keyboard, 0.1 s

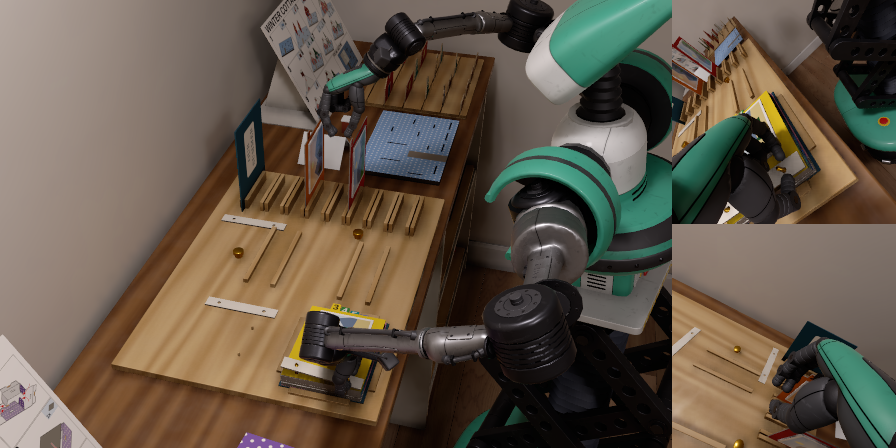R 11 856 1455, -7 97 -24, -96 0 27, 15, tips 15 32 124, 24 61 125, 7 62 126, -10 40 66, -21 39 60. L 25 1075 1004, -2 100 2, -35 1 -94, 9, tips 18 -29 108, 18 -61 108, 6 -45 63, -10 -43 56, -22 -41 51. Base. Camera 1923, 0 60 80, 100 0 0

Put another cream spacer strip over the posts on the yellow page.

R> a8 f4 w21 i2 L> f1 z2 thumb 0 2 1 index -1 -2 1
